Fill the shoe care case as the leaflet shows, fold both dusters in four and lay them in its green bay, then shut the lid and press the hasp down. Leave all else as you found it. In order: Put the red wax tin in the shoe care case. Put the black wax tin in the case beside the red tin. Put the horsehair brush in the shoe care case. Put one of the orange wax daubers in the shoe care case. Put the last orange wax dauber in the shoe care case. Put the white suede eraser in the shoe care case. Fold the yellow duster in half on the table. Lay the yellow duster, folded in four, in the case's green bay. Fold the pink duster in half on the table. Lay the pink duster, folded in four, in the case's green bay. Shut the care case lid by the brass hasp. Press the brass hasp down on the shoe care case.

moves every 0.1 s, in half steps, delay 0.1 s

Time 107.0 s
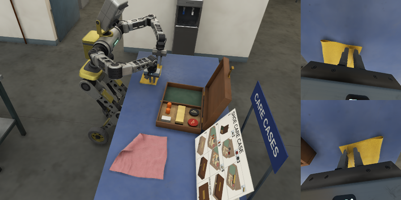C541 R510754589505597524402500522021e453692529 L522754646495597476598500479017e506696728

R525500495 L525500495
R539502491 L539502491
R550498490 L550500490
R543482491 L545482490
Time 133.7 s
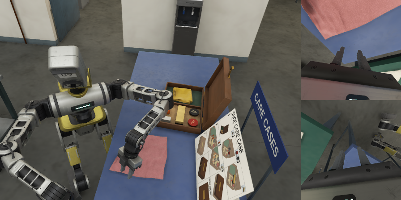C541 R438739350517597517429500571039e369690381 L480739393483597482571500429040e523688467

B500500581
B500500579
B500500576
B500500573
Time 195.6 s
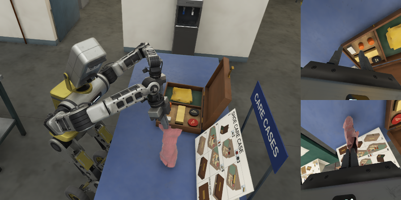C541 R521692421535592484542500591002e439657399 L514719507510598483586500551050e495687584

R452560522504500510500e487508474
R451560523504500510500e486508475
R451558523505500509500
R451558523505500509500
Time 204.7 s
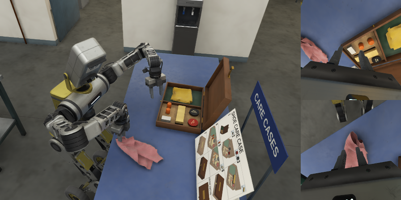C541 R468740444502600499536500593030e432667383 L514719507510598483586500551050e495687584

R503480459499464493500e460504471
R502482458499464493500
R503482456499464493500
R503482456499464493500
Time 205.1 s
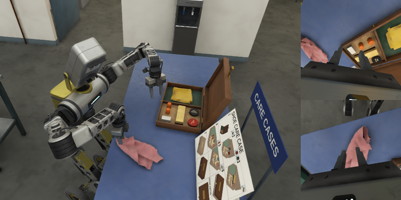C541 R468734434507600500510500600030e424669376 L514719507510598483586500551050e495686584

R503480456499464493500
R503480456500464494500
R502482458500466494500
R503482459502466493500
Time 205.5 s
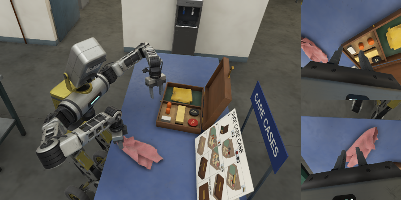C541 R469730425511599502482500598030e414673370 L514719507510598483586500551050e495686584

R505480458502464493500
R503480456503464494500
R502482458503464494500
R503482459503464494500
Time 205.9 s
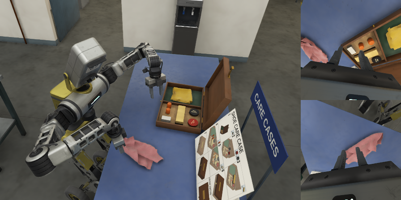C541 R470726415515599508456500590030e406679366 L514719507510598483586500551050e495686584

R505480458503464494500e473510494
R503480456503464494500
R503482459503466494500
R503486468503472497500
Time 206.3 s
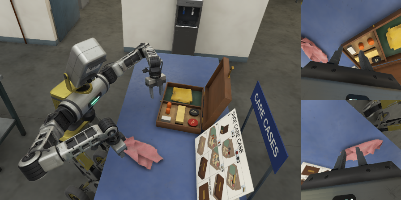C541 R471721406516598515433500575030e399682364 L514719507510598483586500551050e495687584

R503490476503480497500
R501496489
hold
hold
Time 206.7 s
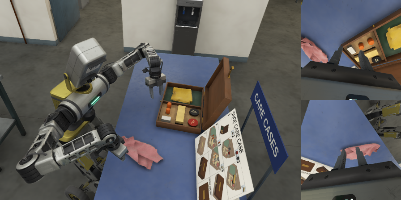C541 R471719400516597520423499564030e398684363 L514719507510598483586500551050e495687584

hold
hold
R506502503497490500510 L492504488500506500488
R513508505497478500500 L483510472503514500500
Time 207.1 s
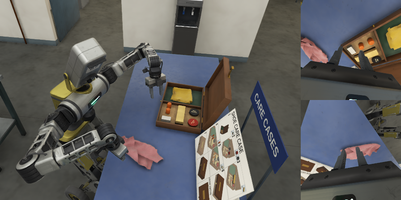C541 R471719401515597519421500561031e399684363 L513720506510598483587500549040e495686583

R520514507497466500500 L470518449503526500500
R524518508497454500500 L458524430503536500500
R526520511497448500500e541498506 L449528417504542502500e539476430
R528522510497448500500e543498509 L445532412506546500500
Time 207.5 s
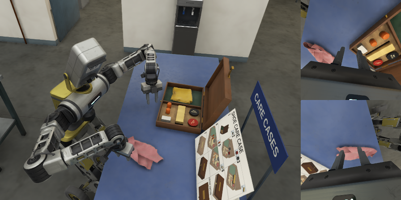C541 R476722402509597521407501538040e404684364 L506724494506598484595499530038e500684576

R528522510497448500500e543500509 L443532411504548499500
R526522511496448498500 L445532410503548500500
R526520511496446498500 L445530410504546502500
R528520510496446498500 L446530411504546502500
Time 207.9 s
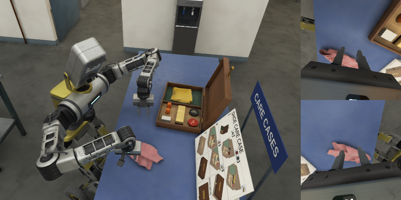C541 R482727405501598520400502498040e414684366 L494731474501599487600499494038e508680555

R529520508496448498500 L447530415503544500500
R528520510497448500500 L453528424503540500500e502504404
R528520510497448500500e543502520 L466520445501530501500
R528522507496448498500e540502520 L480510467500518500500
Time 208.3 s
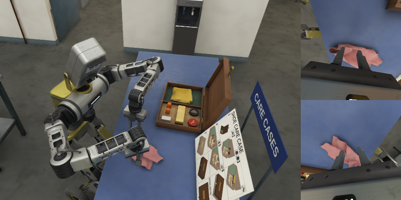C541 R488732407494598517409501459040e424686369 L483737456496600491593500462038e511681531

R529520508496448498500e537504520 L491504484500508500500
R531522510496450498500
R538530512497458500500
R543534515497470500500
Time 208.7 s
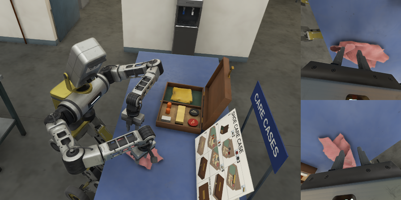C541 R495737409489599511431500427040e433687374 L481738453496600491590500457038e511681525

R539532513499486499500
R531524510499496499500
R517514506
hold
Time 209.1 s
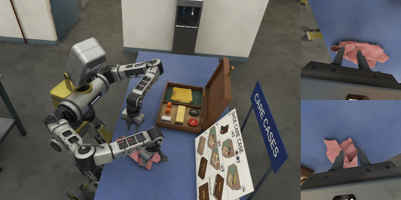C541 R503743411488599508439499421040e442691380 L481738453496600491590500457038e511681525

hold
hold
hold
R499504499503496500500 L500510500500500500503
R497510497503488500500 L500522500
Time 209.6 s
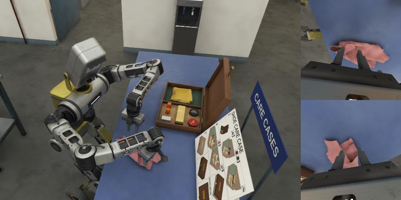C541 R503743411488599508439499421040e442691380 L481738453496600491591500457038e511681525

R496520498500480500500 L499532499
R496526501500474500500 L499536499499500499500
R496530501500472500500 L500536500
R496532501500476500500 L500534500
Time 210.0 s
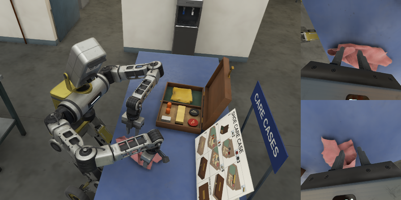C541 R502748411487599507453500412040e442693380 L481745453496600491590499457041e512684524

R497532500500484500500e499508499 L501528501
R500532500 L500522500
R500528500 L500512500
R500522500
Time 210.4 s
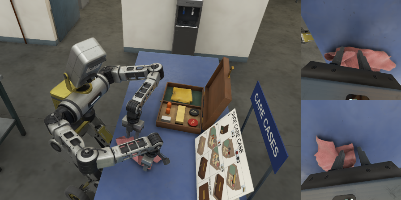C541 R501755411486599506462500407040e443696380 L481751453496599491590499457041e512688524

R500512500
hold
hold
R500504500500500500460 L501500499500500500460
hold
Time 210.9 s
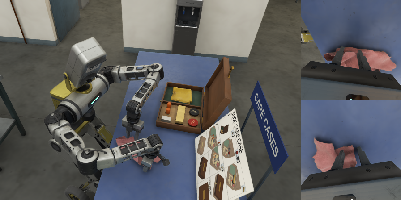C541 R501756411487599506462500408040e443697379 L481751453496599491590499457041e512688524

R499504499
hold
hold
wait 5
R499498499 L500494500
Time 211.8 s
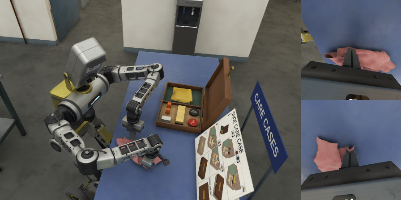C541 R501756411487599506462501407002e443697379 L481751453496599491590499457002e512688524

R499492499 L500488500
R500478500 L500478500
R497464500500504500500 L501468501
R489452499501518501500 L504458502499500501500
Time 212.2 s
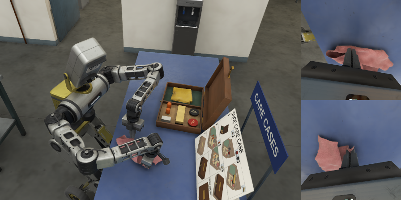C541 R501752411487599506461500408002e442695379 L481746453496599490591499457002e512686524

R479446498500532503500 L508450500497500503500e495476515
R473438494501544504500e471466483 L513442499497500503500e494472517
R468430494503552503500e464460481 L516436499497500503500
R465424494503558503500 L517430501494500503500
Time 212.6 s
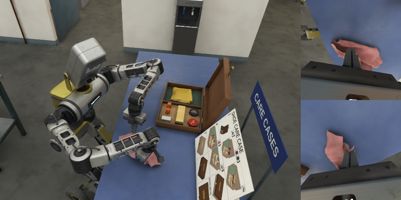C541 R496740410487599510438500421002e438691377 L483736453495599489591500457002e511682527

R462420494503560503500 L517426501494500503500
R462418494504562504500 L517424501496500501500
R462416494504566504500 L518424499496500501500
R459414494503566503500e448462488 L518422499494500503500e490472509
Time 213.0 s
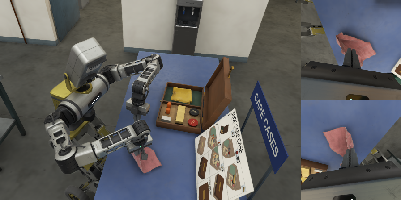C541 R488723409492598518409500458002e428683372 L487719453493599484590499457002e510677531

R459414494504564502500e445460490 L517422501494500503500e488470508
R461418495504564502500 L517422501494500503500e487472504
R464420493504562502500 L518426499496500504500
R465424494503558500500 L517430501497500503500
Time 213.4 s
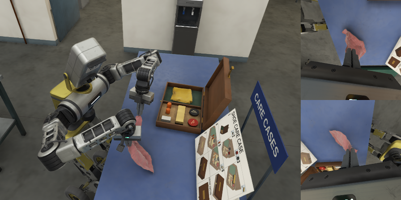C541 R479704408501597522400500506002e417675370 L491702454491598480591500458002e507671532

R469428496503554500500 L514436501496500501500
R478436496503540500500 L511440501
R486442497503524500500 L508448500
R493452498500512500500e495474513 L504456499499500501500
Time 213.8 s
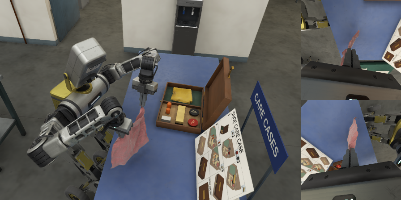C541 R473688407510597523408500540002e409670370 L494688454490597478590500457002e505666531

R499462501500504500500 L501464499
R501474501 L500476500
R500484500 L499486499
R500492500
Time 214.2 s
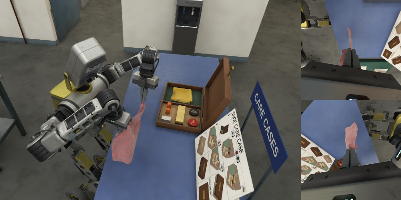C541 R473681407511597523410500543002e409666373 L494681454489597477591500457002e503663529

L500498500
hold
hold
hold
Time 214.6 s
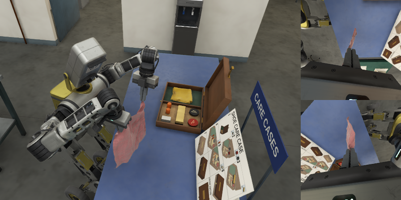C541 R473680407511597523410500543002e409665373 L494680454489597477590500457002e502663529

hold
hold
hold
hold
